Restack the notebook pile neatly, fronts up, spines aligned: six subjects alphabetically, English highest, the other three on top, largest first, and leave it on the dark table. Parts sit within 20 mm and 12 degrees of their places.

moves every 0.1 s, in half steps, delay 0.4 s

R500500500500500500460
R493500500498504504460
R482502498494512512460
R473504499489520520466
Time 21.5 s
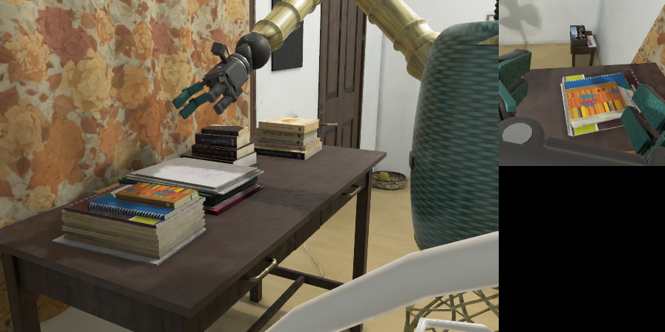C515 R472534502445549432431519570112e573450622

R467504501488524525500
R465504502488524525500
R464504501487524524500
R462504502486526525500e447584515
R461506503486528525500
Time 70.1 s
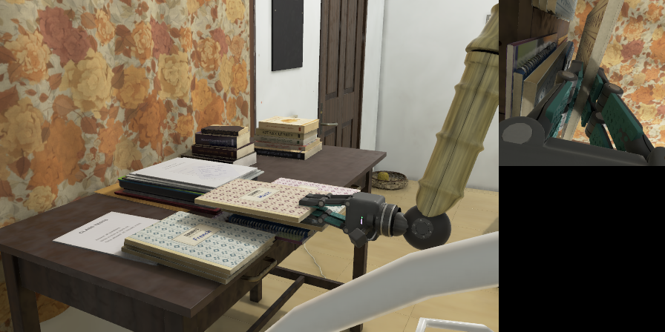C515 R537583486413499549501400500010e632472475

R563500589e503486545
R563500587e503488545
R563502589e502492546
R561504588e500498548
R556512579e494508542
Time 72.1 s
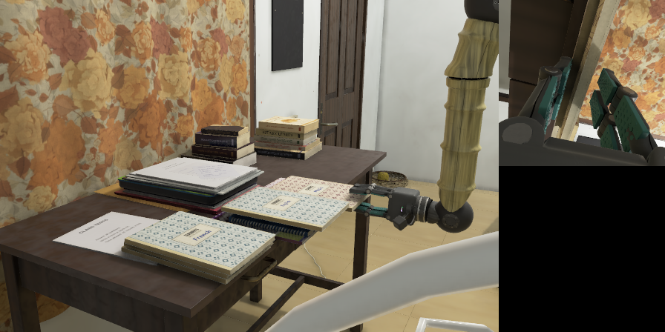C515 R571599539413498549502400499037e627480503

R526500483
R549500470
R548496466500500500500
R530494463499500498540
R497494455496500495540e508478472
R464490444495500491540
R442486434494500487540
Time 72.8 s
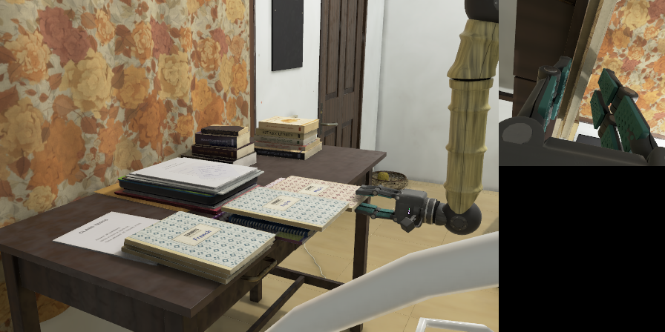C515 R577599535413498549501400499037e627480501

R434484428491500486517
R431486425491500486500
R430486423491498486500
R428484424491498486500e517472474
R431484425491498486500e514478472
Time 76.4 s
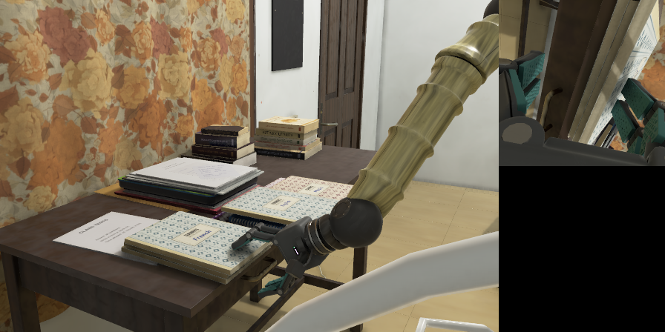C515 R503603455426555540452416526092e624491474

R522508489
R531506484
R534506481
R532506482
R530506482
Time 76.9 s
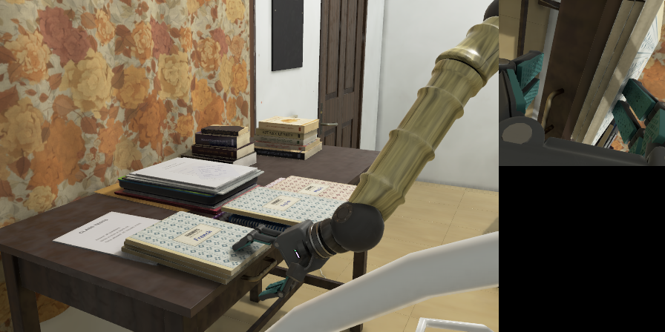C515 R505604454426554540453416526093e624491473

R521506487
R511506495
hold
hold
R498492501505500509500
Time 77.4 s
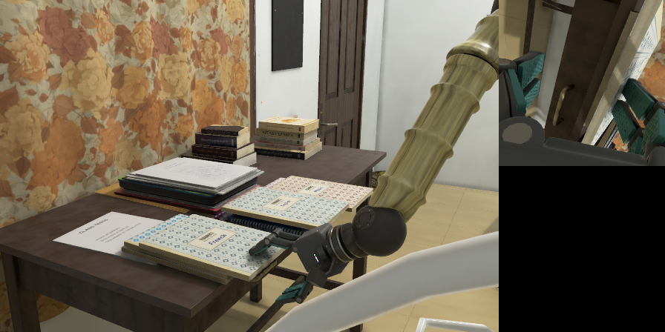C515 R512604450426554540453416526093e626487470

R499482503510500518500
R496472501514500525500
R497468503515502529500
R497476503516502531500
R495482504518500532460
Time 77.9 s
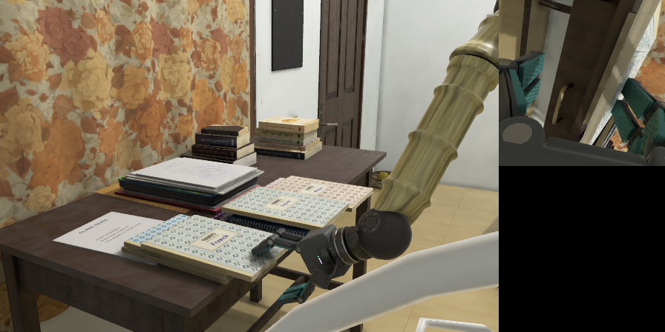C515 R512603450422547542458412523092e627487467

R494490502518500532460e493544471
R494494502516500533460e485552492
R497500503515500527470
R499500503512500519500
R501498497505500511500
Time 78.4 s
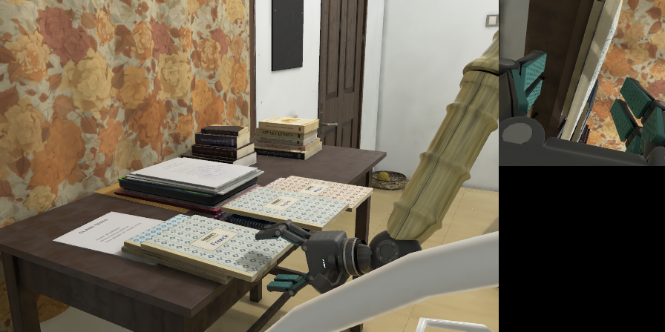C515 R511596451413517547485401508069e627493457

R502500499
R501500502501500502500
R500500500503500501460
hold
hold
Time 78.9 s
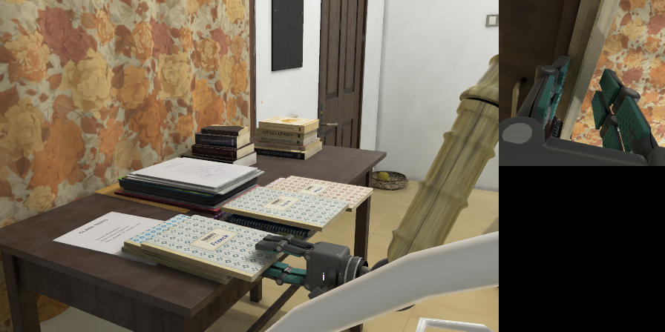C515 R510596451412501548500400501040e626500455

hold
R500494500
R500478500
R501464502501500504500e500478519
R501470502e496488520
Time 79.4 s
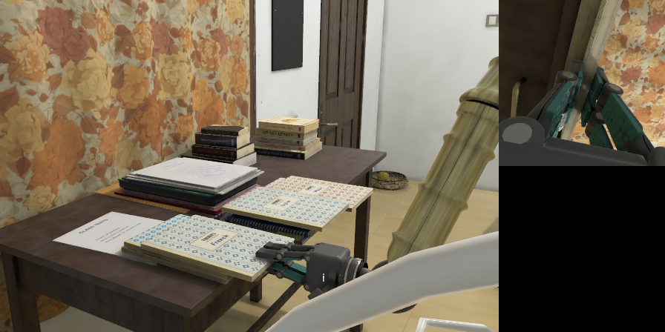C515 R510597451412500548500400500010e626501454

hold
hold
hold
hold
R500496500503500503500
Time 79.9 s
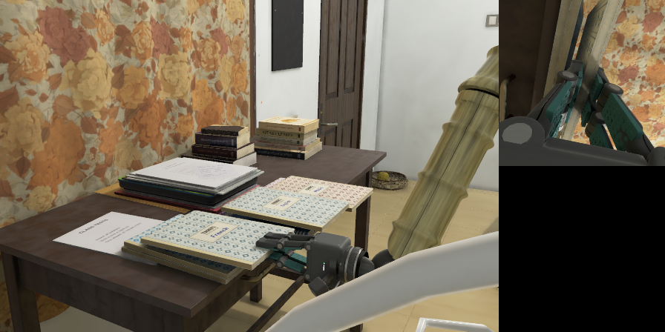C515 R510592451412499548501400500010e626497458

R513490508
R534476527
R552460545
R565456555501502502500
R571456560
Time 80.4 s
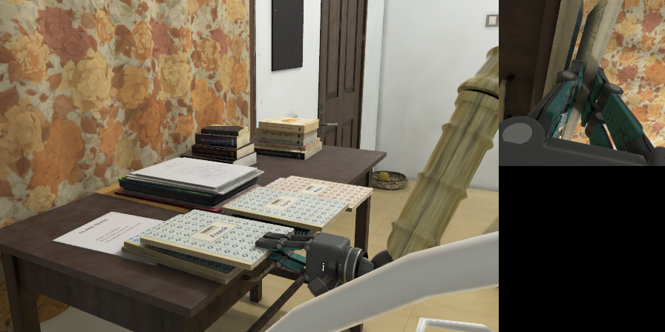C515 R511591452412499548501400499010e626496458

R570456562
R564466558
R555482550
R557500547e510478512
R565512555501504504500e505486511
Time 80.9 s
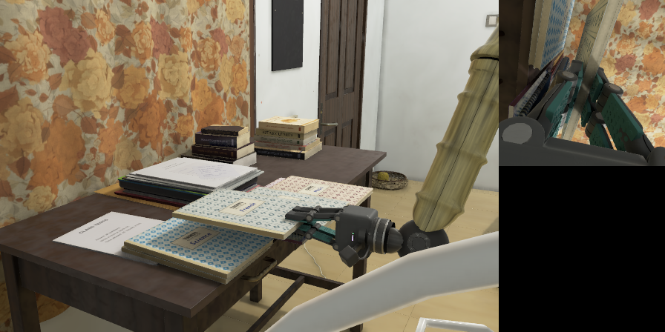C515 R528580466412499547501400499010e632477465

R574518563e502490518
R577520566e499492523
R562522558e495500518
R541526544
R518532530
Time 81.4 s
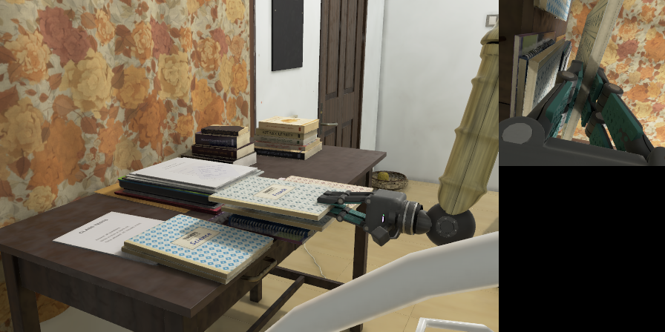C515 R546581481413498548502400499010e634470470

R499536517
R494530508500502500526
R496514501
hold
hold
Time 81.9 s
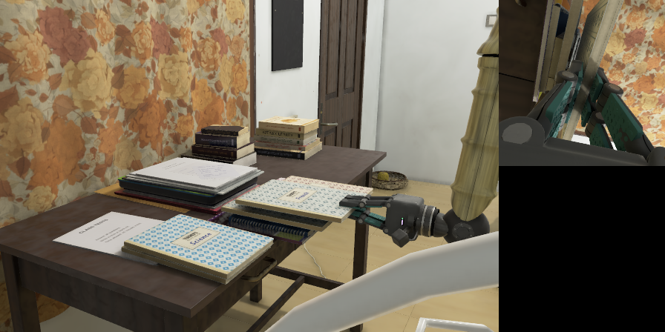C515 R555589491413498549502400499010e631474474

hold
hold
hold
hold
hold
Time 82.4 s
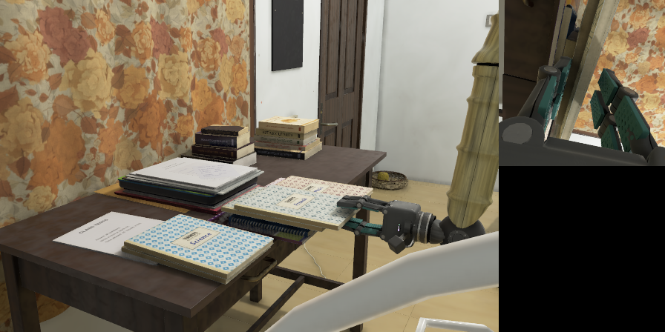C515 R555591492413498550502400499037e630475474

R527498485
R551498469
R548500464499500498500
R522502468498500494540
R479508467495500489540e506490494
R443510463491500484540e503492503
R419514456488500481539
